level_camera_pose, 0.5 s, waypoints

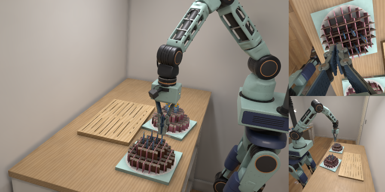R 99 505 929, 0 100 0, -93 0 36, 1. Base. Camera 669, 2 37 93, 100 -6 0
R525626482500600500407500536001 B500500500

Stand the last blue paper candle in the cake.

R524628482500600500407500536000
